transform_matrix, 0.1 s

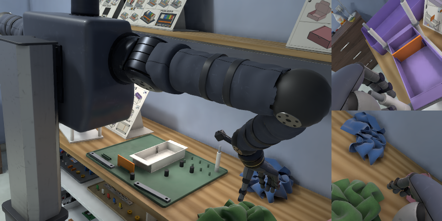R 359 -403 152, 0 0 -100, 98 -19 0, 96, tips 15 -12 123, 21 106 124, 4 106 125, -13 107 122, -28 104 102. L 337 507 186, -1 5 -100, -23 -97 -4, 9, tips 15 -35 123, 25 -59 125, 6 -59 125, -10 -43 56, -22 -42 51. Base. Camera -450 -694 653, 74 60 -31, 65 -76 8
right matrix: 0.195 0.981 0.001 0.359 0.981 -0.195 0.001 -0.403 0.001 0.001 -1.000 0.152; gripper: 0.096; thumb: 0.015 -0.012 0.123; index: 0.021 0.106 0.124; middle: 0.004 0.106 0.125; ring: -0.013 0.107 0.122; little: -0.028 0.104 0.102
left matrix: 0.973 -0.229 -0.006 0.337 -0.229 -0.972 0.047 0.507 -0.017 -0.045 -0.999 0.186; gripper: 0.009; thumb: 0.015 -0.035 0.123; index: 0.025 -0.059 0.125; middle: 0.006 -0.059 0.125; ring: -0.010 -0.043 0.056; little: -0.022 -0.042 0.051
base: 0.000 0.000 0.000

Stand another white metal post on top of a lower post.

right matrix: 0.195 0.981 0.002 0.359 0.981 -0.195 0.001 -0.403 0.001 0.001 -1.000 0.152
left matrix: 0.973 -0.230 -0.006 0.336 -0.229 -0.972 0.047 0.507 -0.017 -0.045 -0.999 0.182; gripper: 0.000; thumb: 0.017 -0.050 0.118; index: 0.022 -0.050 0.121; middle: 0.006 -0.051 0.121; little: -0.021 -0.041 0.051
